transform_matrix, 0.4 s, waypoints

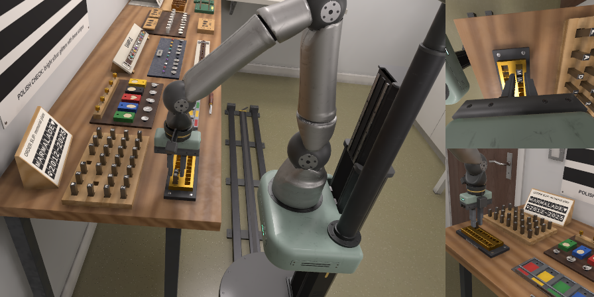R 394 51 51, 0 0 -100, 100 0 0, 19. Base. Camera 351 772 687, -8 -79 -60, -99 1 11
matrix: 0.002 1.000 0.000 0.394 1.000 -0.002 -0.002 0.051 -0.002 0.000 -1.000 0.051; gripper: 0.019
base: 0.000 0.000 0.000

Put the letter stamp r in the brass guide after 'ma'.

matrix: 0.010 1.000 -0.004 0.404 1.000 -0.010 -0.008 0.043 -0.008 -0.004 -1.000 0.082; gripper: 0.023
